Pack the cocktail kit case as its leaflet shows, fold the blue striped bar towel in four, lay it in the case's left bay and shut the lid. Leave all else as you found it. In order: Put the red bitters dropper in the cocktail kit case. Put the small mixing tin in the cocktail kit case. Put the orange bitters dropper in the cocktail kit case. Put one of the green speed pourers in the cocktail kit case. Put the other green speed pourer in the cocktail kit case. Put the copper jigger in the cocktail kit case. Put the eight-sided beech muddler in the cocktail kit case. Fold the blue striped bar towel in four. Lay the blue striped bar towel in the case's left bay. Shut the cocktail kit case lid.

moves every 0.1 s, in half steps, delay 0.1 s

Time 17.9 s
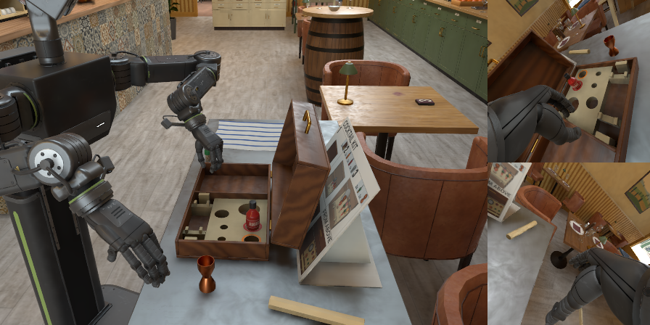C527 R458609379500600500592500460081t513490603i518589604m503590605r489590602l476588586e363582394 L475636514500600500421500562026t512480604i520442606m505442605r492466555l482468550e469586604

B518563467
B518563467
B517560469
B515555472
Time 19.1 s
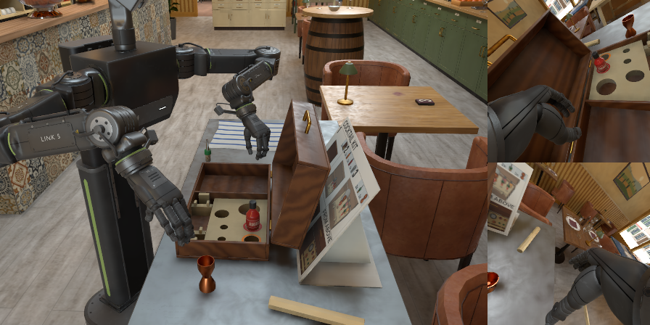C527 R465609403500600500583500444081t513490603i518589604m503590605r489590602l476588586e374582435 L506636533500600500434500575026t512480604i520442606m505442605r492466555l482468550e518586622

hold
L507484535497502508500t500502500i500497500m500497500
L510468567496502518500t500508500i500492500m500492500
L515450603494502528500t500513500i500487500m500487500
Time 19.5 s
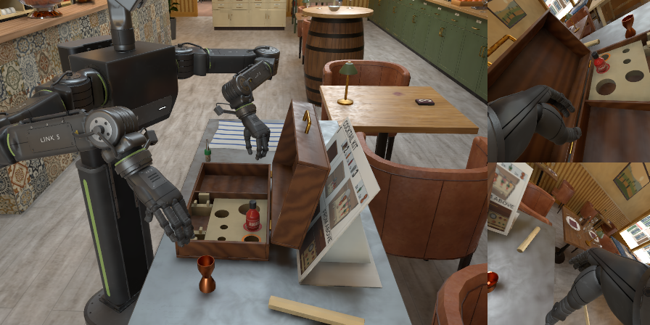C527 R465610403500600500583500444081t513490603i518589604m503590605r489590602l476588586e375582435 L507635534499600500434499575026t512480604i520441606m505441605r492466555l482468550e517586624

L517440624492504536500t500517500i500484500m500483500
L521434636491504539500t500518500i500482500m500482500
L525434638491502539500t500518499i500485500m500482500
L533442636495496534500t500513499i500490499m500487500
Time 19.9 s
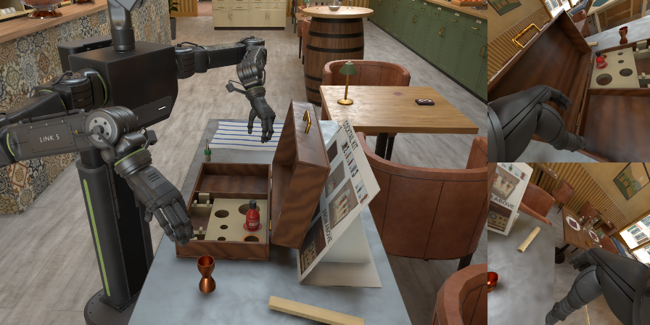C527 R465609403500600500583500444081t513490603i518589604m503590605r489590602l476588586e375582435 L509626553480598497437490577062t512497605i520423606m506423606r492466555l482468550e503581649

L543454629498486526500i500494498
L555480600506472508500
L562508571516460492500
L569530545521452480500
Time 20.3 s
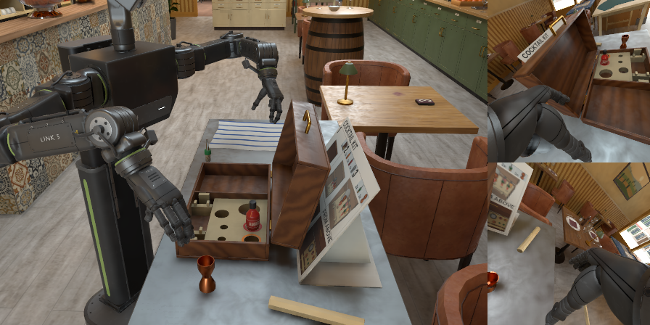C527 R465609403500600500583500444081t513490603i518589604m503590605r489590602l476588586e375582435 L516618575466594492433482572080t512510603i520414605m506410606r492466555l482468550e485580664

L575542531523448475500
L585548528520446474500
L594550530517446473500
L603552534513446473500
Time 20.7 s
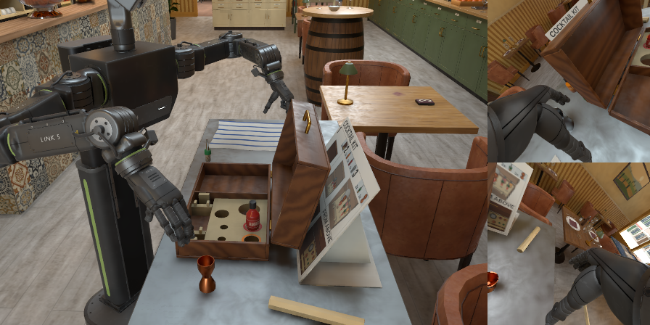C527 R465609403500600500583500444081t513490603i518589604m503590605r489590602l476588586e375582435 L529624582479598496413484547080t512510603i520414605m506410606r492466555l482468550e486580664

L606552535510448472500
L593546531509456477500
L571534524506466481500
L543522514505478488500
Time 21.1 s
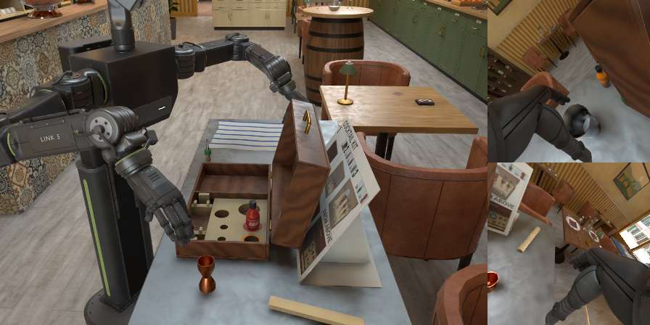C527 R465609403500600500583500444081t513490603i518589604m503590605r489590602l476588586e375582435 L547633587494600498402495518080t512510603i520414605m506410606r492466555l482468550e491581660

L520510508503488492500
hold
L501500502
hold
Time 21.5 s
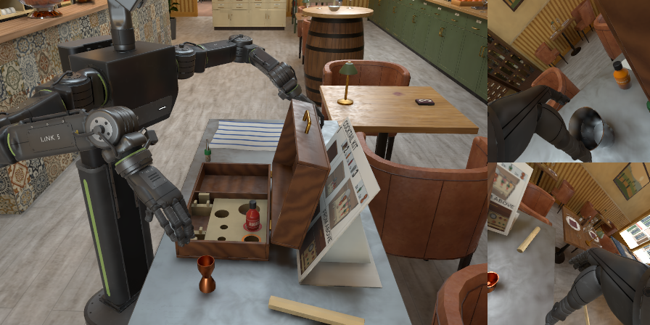C527 R465609403500600500583500444081t513490603i518589604m503590605r489590602l476588586e375582435 L553636589500600500400500508080t512510603i520414605m506410606r492466555l482468550e494582658

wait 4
L497498499
hold
L497498499
hold
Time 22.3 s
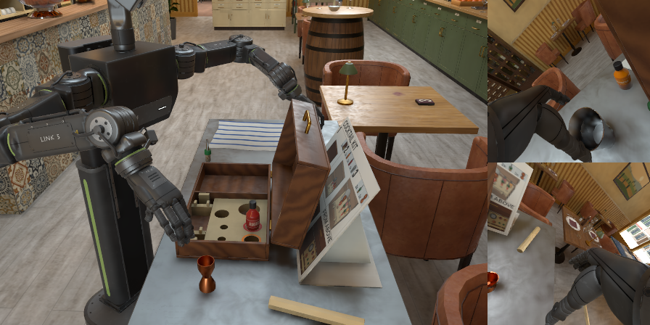C527 R465609403500600500583500444081t513490603i518589604m503590605r489590602l476588586e375582435 L553636589500600500400500508080t512510603i520414605m506410606r492466555l482468550e494582658

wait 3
L495526503
L493550504
L493560504
L495552503
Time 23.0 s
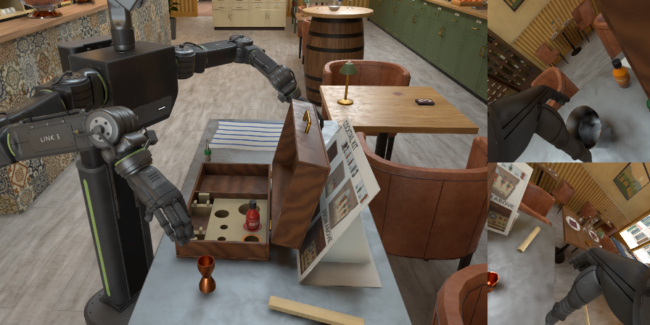C527 R465609403500600500583500444081t513490603i518589604m503590605r489590602l476588586e375582435 L553640589500600500400500508080t512510603i520413605m506410606r492466555l482468550e494583658

L496532500
L497516499
L498506501
hold
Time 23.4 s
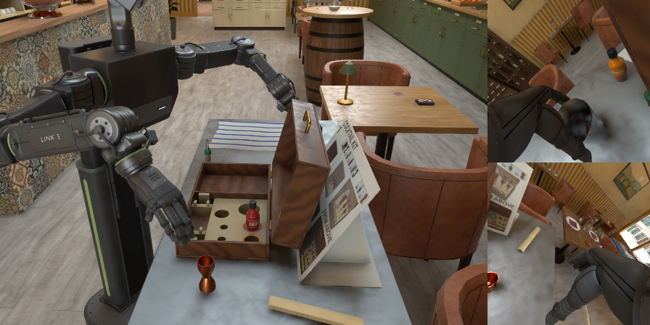C527 R465609403500600500583500444081t513490603i518589604m503590605r489590602l476588586e375582435 L552647589500600500400500508080t512510603i520413605m506410606r492466555l482468550e495584657

hold
hold
L498498501
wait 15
Lt500492502i500504501m500504500
Lt500491501i500509500m500509499
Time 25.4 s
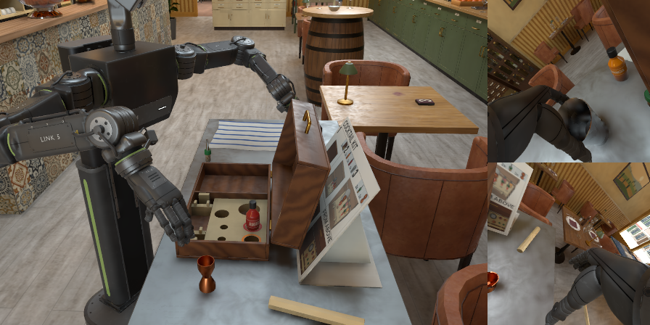C527 R465609403500600500583500444081t513490603i518589604m503590605r489590602l476588586e375582435 L552647589500600500400500508080t512510603i520412605m506410606r492466555l482468550e495584657

Li500510501m500512500
Lt501500500i500497499m500511500
Lt501491502i500497501m500500501r500500499
Lt501481502i499503501m500501500r500500498l501500498
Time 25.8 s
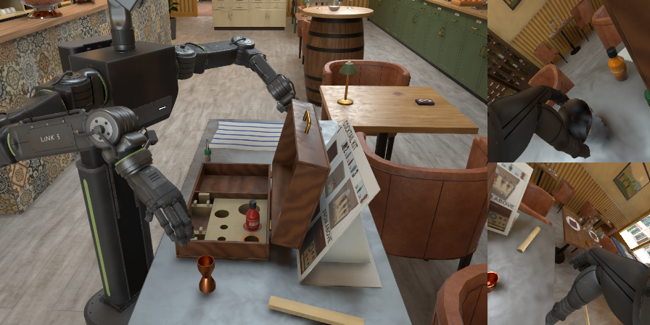C527 R465609403500600500583500444081t513490603i518589604m503590605r489590602l476588586e375582435 L552647589500600500400500508074t513506604i520417606m506421605r492466555l482468550e495584657

L496490502t500474501i499510502m500504500r500500497
L491460505500504500500t500479501m500508500
L480424508500510500500t500479500i499511502m500510500r500500498l501500498
L459390517500522500500t501479500r499500498
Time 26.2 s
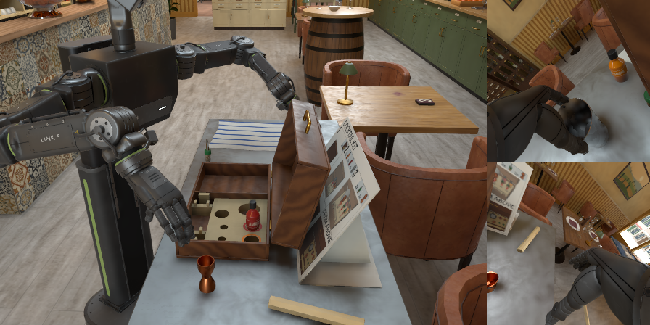C527 R466609403500600500583500444081t513490603i518589604m503590605r489590602l476588586e375582435 L552644590500600500400500509071t512501605i520416606m505419606r492466553l483468548e494583658

L440370524500532500500r499500498l500500498
L424362524500538500500
L416366512500544500500m500508499r500500498l500500498
L410382479500548500500
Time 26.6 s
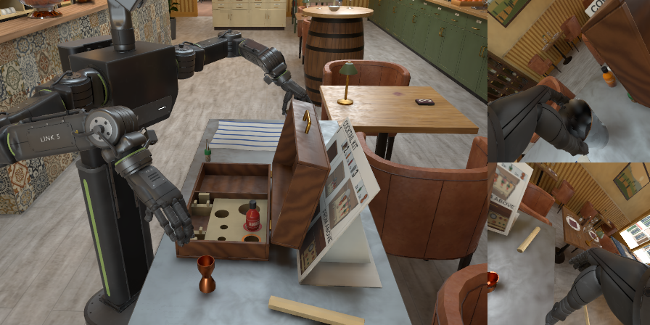C527 R465609404500600500583500444081t513490603i518589604m503590605r489590602l476588586e375582435 L542622593500600500404500527071t512502605i520417606m505420606r491466551l482467546e484579665

L405404444500550500500
L406436407500548500500r500499498l500499499
L409464383500546500500
L413486367501544502500
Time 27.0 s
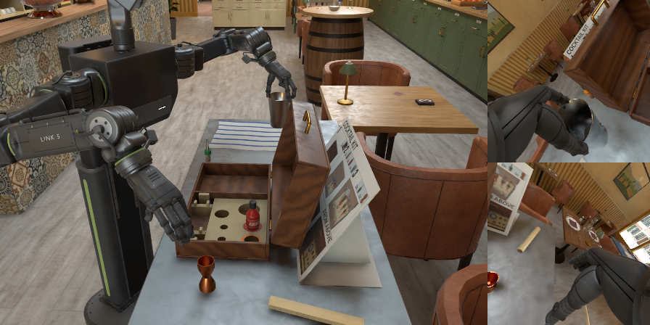C527 R465609403500600500583500444081t513490603i518589604m503590605r489590602l476588586e375582435 L526607583501600500415501553071t512502605i520417606m505420606r492466549l482467544e481578667

L419494362499542503500
L420498359499542503500
Re501500497 L420502359498540501500e606472379
L423510357498542501500r500499499l500499499e591448371
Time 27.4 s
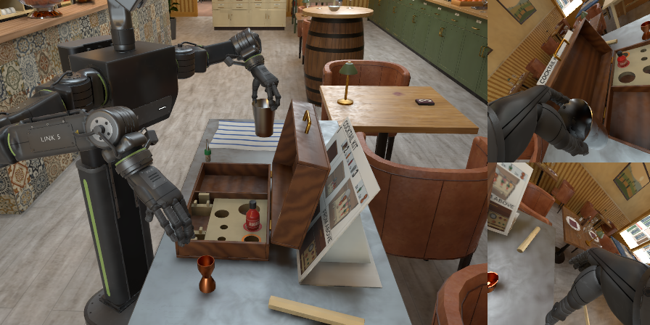C527 R465609403500600500583500444081t513490603i518589604m503590605r489590602l476588586e375582435 L513606559500600501431500572071t512502605i520417606m505420606r492466548l482466544e500579652

L434516356497542499500e575434366
L449530355500542500500e565452356
L464542354499542498500e554478352
L481556356497540499500
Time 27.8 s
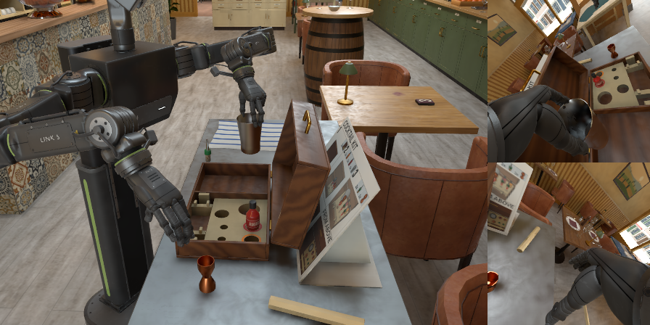C527 R465609403500600500583500444081t513490603i518589604m503590605r489590602l476588586e375582435 L502610534500600501451499587070t512502605i520417606m505420606r492465547l482465543e514571629

L494564359497540499500
L499572365498538501500
L504572378497536499500
L504572412497526499500
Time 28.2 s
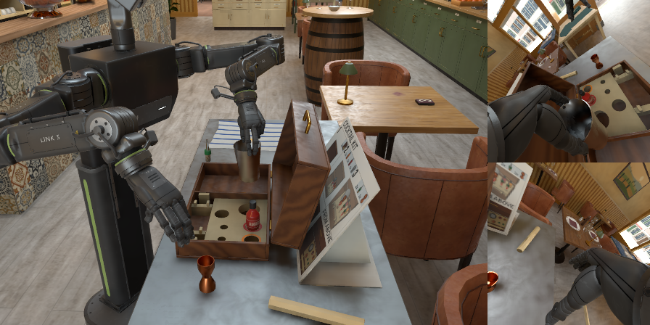C527 R465610403500600500583500444081t513490603i518589604m503590605r489590602l476588586e375582435 L501621509500600501473499596070t512502605i520417606m505420605r492465547l482465543e521573605

L503564449
L501544479497506499500
L500522496
L500506500
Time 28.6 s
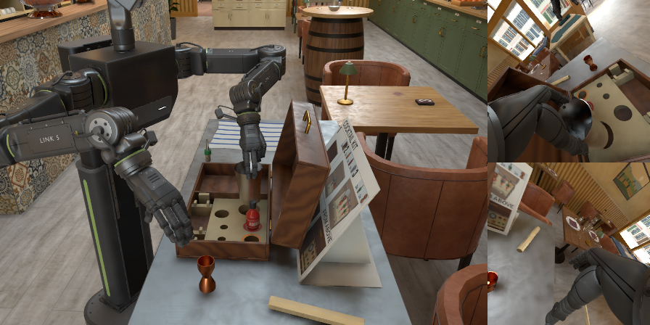C527 R465610403500600500583500444081t513490603i518589604m503590605r489590602l476588586e375582435 L502631500500600501482499598070t512502605i520417606m505420605r492465547l482465543e521579595

hold
hold
hold
hold
hold
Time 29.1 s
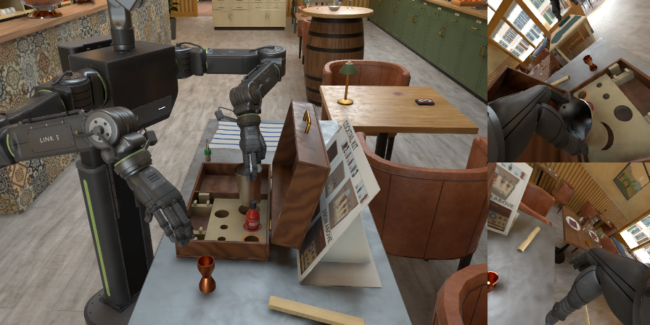C527 R465610403500600500583500444081t513490603i518589604m503590605r489590602l476588586e375582435 L502632500501600500482500598070t512502605i520417606m505420605r492465547l482465543e521580594

hold
L500498504
hold
L500498504
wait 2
L501514506494500505500
L501528511489500510500
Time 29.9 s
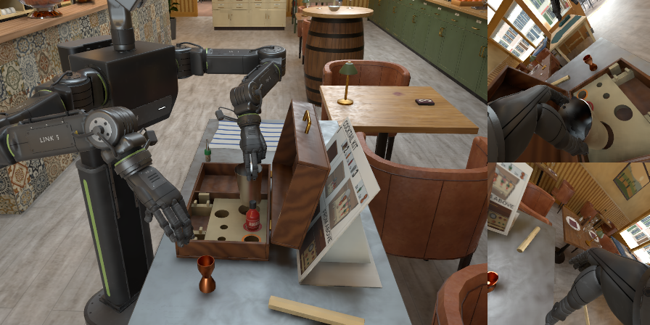C527 R465610403500600500583500444081t513490603i518589604m503590605r489590602l476588586e375582435 L502632500501600500482500598070t512502605i520417606m505420605r492465547l482465543e521580595

L501536511489500510500
L502532508
L500530504
L499532503
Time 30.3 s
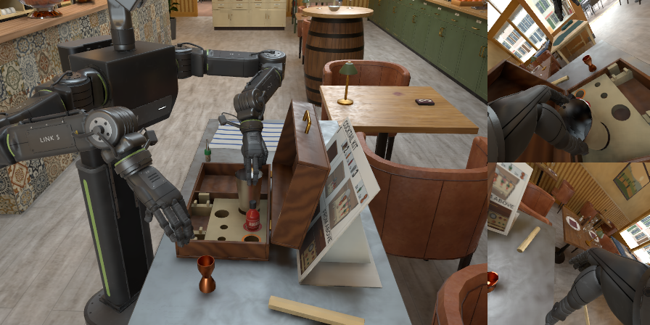C527 R465609403500600500583500444081t513490603i518589604m503590605r489590602l476588586e375582435 L502637501496600495482504598070t512502605i520417606m505420605r492465547l482465543e521585598

L498534501
L499532503
L499524503
hold
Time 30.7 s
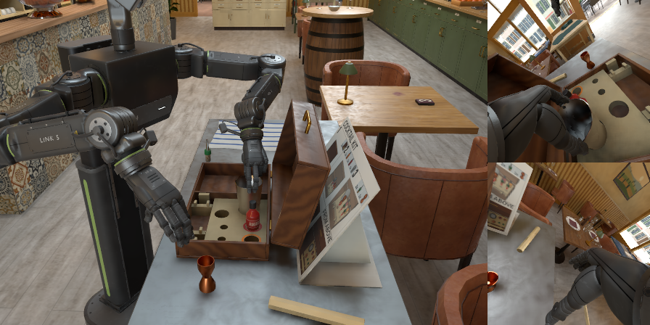C527 R465610403500600500583500444081t513490603i518589604m503590605r489590602l476588586e375582435 L502643501496600495482504598070t512502605i520417606m505420605r492465547l482465543e521589598

L497504504
hold
hold
hold
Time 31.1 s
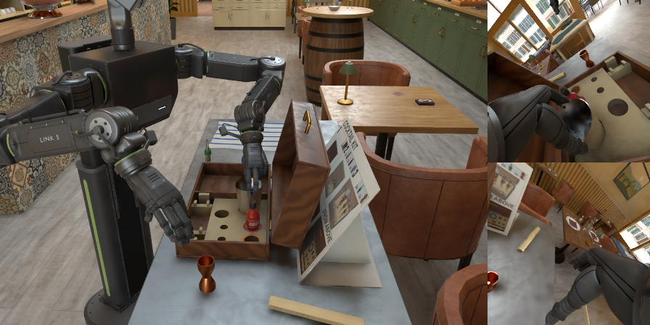C527 R465609403500600500583500444081t513490603i518589604m503590605r489590602l476588586e375582435 L502644501496600495482504598070t512501605i520417606m505419605r492465547l482465543e521590598

Lt501489501i499504501m501504500
L499500503t500501500i500499500m500501500
L499498503m500499500
L499496503t500501500i500499500m500499500
L499494503t500501500m500498500
L499492503t500502500m500497500
L499478503t501507499i500498499m500492500r500501503l500500502
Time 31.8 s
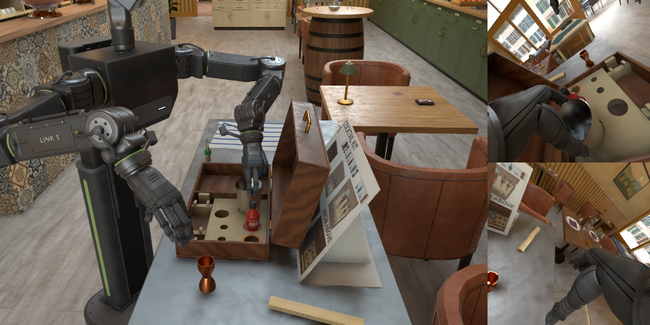C527 R465610403500600500583500444081t513490603i518589604m503590605r489590602l476588586e375582435 L502644501496600495482504598075t511504604i520415606m505417605r492465547l482465543e521589598

L499462503t501506499i500497499m500494500l500501503
L499450503t501504499i500496499r500501506l501502503
L499450503l501501504
L499466503i500497499l500500503
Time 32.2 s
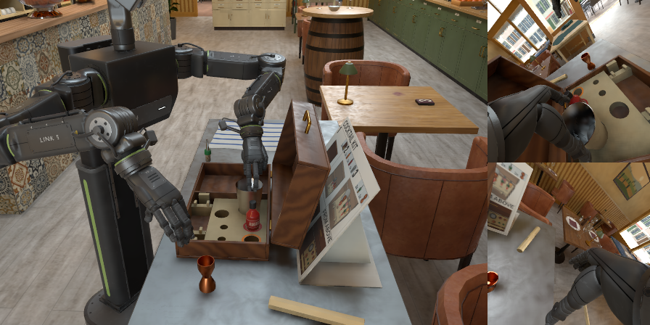C527 R465609403500600500583500444081t513490603i518589604m503590605r489590602l476588586e375582435 L502639501496600495482504598080t512510603i520414605m505411605r492466551l482467546e521587598

L499482503r500500502l500500503
Lr500500502
hold
Ll500500501
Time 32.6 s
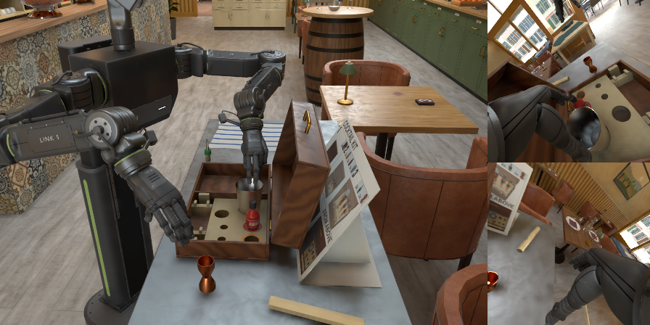C527 R465610403500600500583500444081t513490603i518589604m503590605r489590602l476588586e375582435 L502635501496600495482504598080t512510603i520411604m505410605r492466555l482467549e521585598

L500498509t500493501i500502501m500503500
L504498538504498503500t500487501i500508501m500508500e501488531
L509496579507494505500t500484501i500512501m500512500
L515496619510490506500t500487500i500512500m500512500
L517494645511488508500t500494500i500510500m500512500
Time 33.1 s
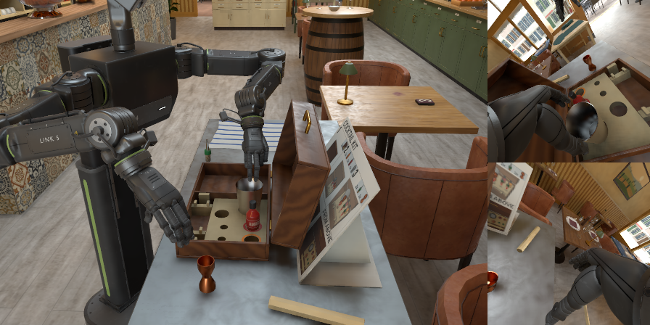C527 R465610403500600500583500444081t513490603i518589604m503590605r489590602l476588586e375582435 L503635506495600497480502598068t512499604i520419606m505418605r492466555l482467550e521583603

L519496657514486509500t500497500i500505500m500507500
L519496662516486510500t500490500i500503500
L519496662517486511500t500496500m501502500
L519494662517486511500i500504500m501504500
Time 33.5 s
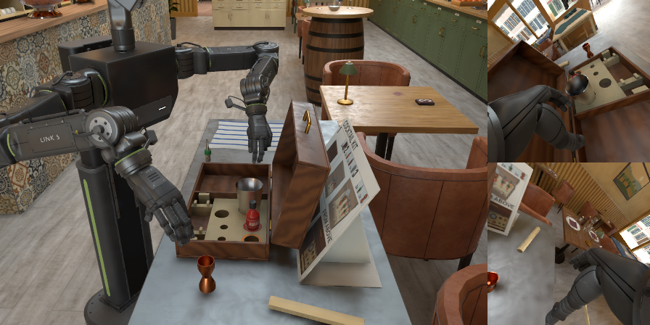C527 R465609403500600500583500444081t513490603i518589604m503590605r489590602l476588586e375582435 L506634532490599503473495596050t512491604i520428606m505429605r492466555l482467550e516582627

L519494662516486510500t501495500m500505500l500500499
L521494661516486510500t500501500i500501500m500502500l501500500
L529496659515488508500i500501500
L544494649i500501500
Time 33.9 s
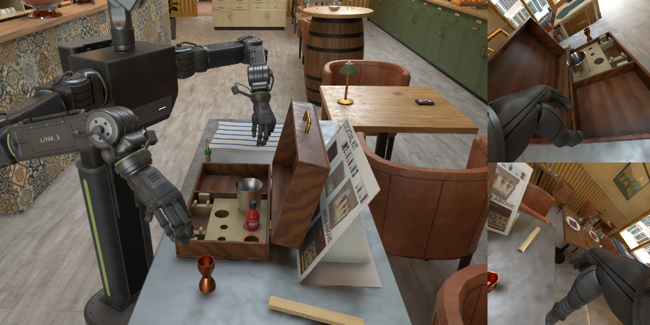C527 R465609403500600500583500445081t513490603i518589604m503590605r489590602l476588586e375582435 L509633559484598510465485592041t513486604i520431606m505433605r492466555l482467550e501582651

L581492616502504499500
L617490581494514492500
L644488551486522487500
L654488530484526482500
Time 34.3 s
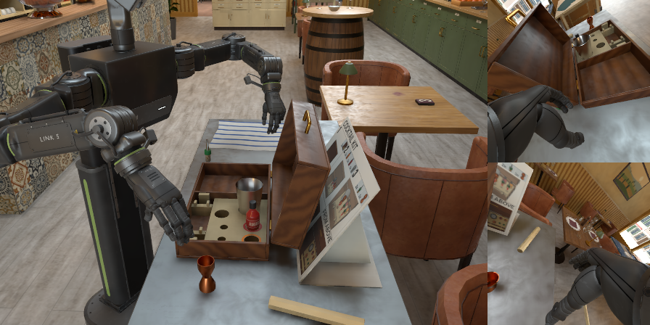C527 R465609404500600500583500444081t513490603i518589604m503590605r489590602l476588586e375582435 L521632581483598512465483592044t513489604i520432606m505432605r492466555l483467550e488581663

L651494505483526484500
Re499500498 L643500475483522489500e580496429
Re499500498 L621512430486514498500e596496403
L599520392489506508500e604498383
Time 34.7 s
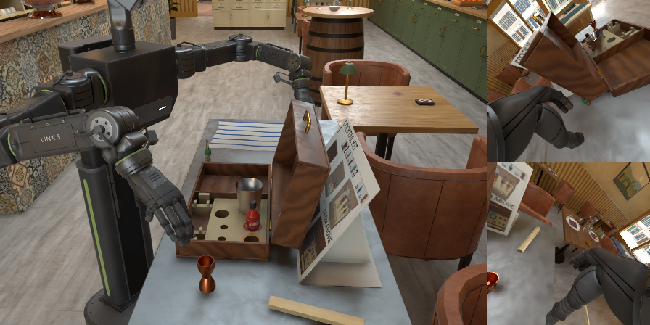C527 R465609403500600500583500444081t513490603i518589604m503590605r489590602l476588586e375582435 L548631582491600504479495598044t513489604i520432606m505432605r492466555l483467550e496581656

L579528371491502514500e597504366
L569528369494500514500e583514357
L556522387495500512500
L540518412496500509500
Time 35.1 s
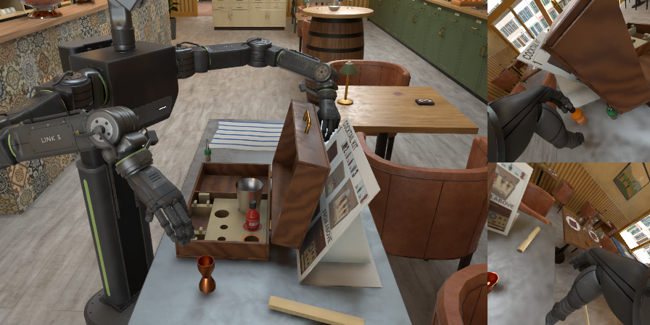C527 R466610403500600500583500444081t513490603i518589604m503590605r489590602l476588586e375582435 L563635563484599498482499598044t512489604i520432606m505432605r492466555l483467550e512582635

L523510445
hold
hold
L499500498500500500500
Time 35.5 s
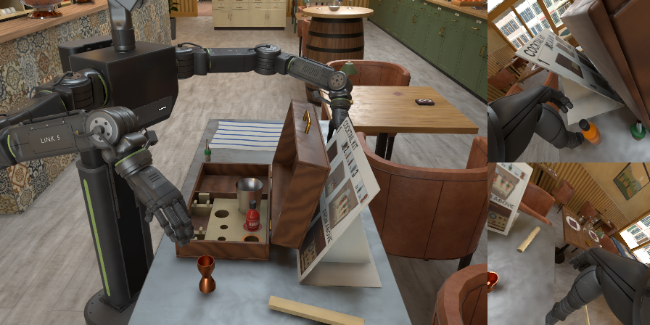C527 R465609403500600500583500444081t513490603i518589604m503590605r489590602l476588586e375582435 L569638551479598496482500598044t513489604i520432606m505432605r492466555l483467550e518584621

hold
hold
hold
hold
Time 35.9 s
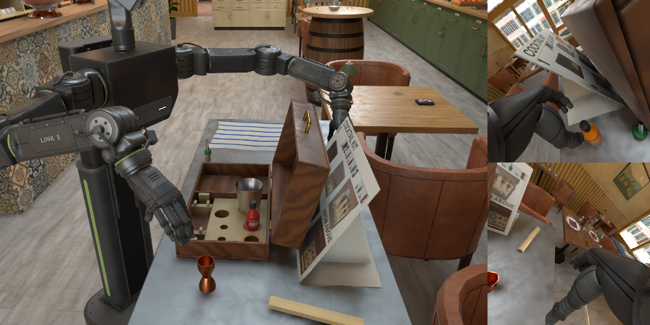C527 R465609403500600500583500444081t513490603i518589604m503590605r489590602l476588586e375582435 L569638551479598496482500598044t513489604i520432606m505432605r492466555l483467550e518584620

hold
L496498502
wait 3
L492524502t500495500i500505500m500505500
L487548500
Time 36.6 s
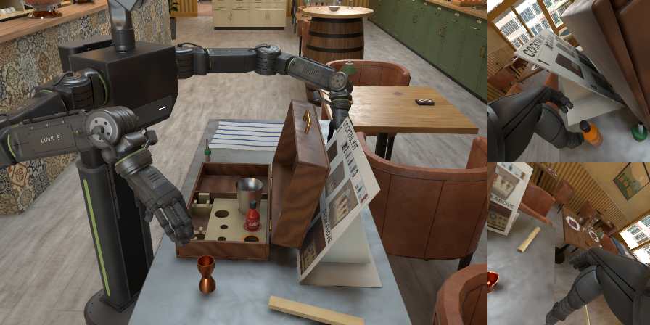C527 R465609403500600500583500444081t513490603i518589604m503590605r489590602l476588586e375582435 L569638551479598496482500598044t513489604i520432606m505432605r492466555l483467550e518584620

L485560501t500495500i500505500m500505500
L487550500t500495499m500502499
L491532500t500499500m500502500
Lt500495499i500504499m500503499
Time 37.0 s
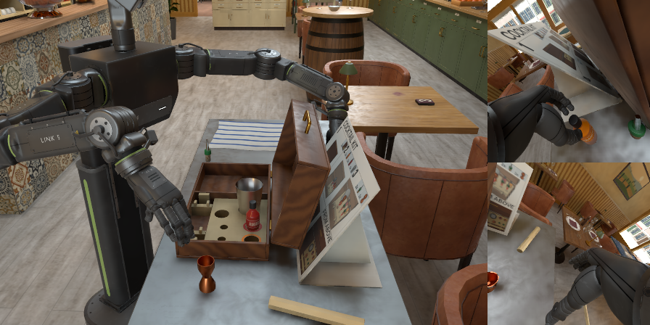C527 R465609403500600500583500444081t513490603i518589604m503590605r489590602l476588586e375582435 L567647551479598496482500598032t513482604i520438606m505438605r492466555l483467550e518588621

Lt500501501i500501500m500501501
Lt500501500
L498500501m500499500
Lt500501500i500499500
hold
Lt500498500i500504500m500503500
Lt500495500i500505500m500504500
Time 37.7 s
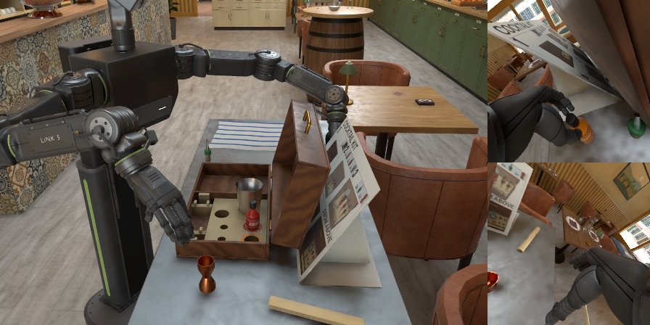C527 R465609403500600500583500444081t513490603i518589604m503590605r489590602l476588586e375582435 L567648550479598496482500598032t512483604i520438605m505439605r492466555l483467550e518589621

Li500506500m500504500
Lt500496500i500506500m500505500
Lt500496500i500506500m500504500
Lt500496500i500506500m500505500
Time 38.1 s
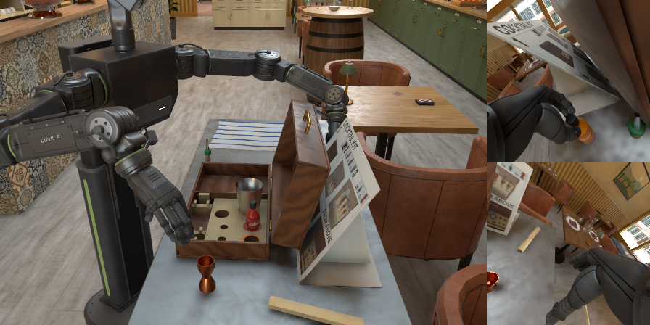C527 R465609403500600500583500444081t513490603i518589604m503590605r489590602l476588586e375582435 L567648550479598496482500598021t513478604i520445606m505443605r492466555l483467550e518589621

Lt500496500i500506500m500505500
Lt500496500i500506499m500505500
Lt500501500i500501499m500505500
Lt501494499i499504499m500501499
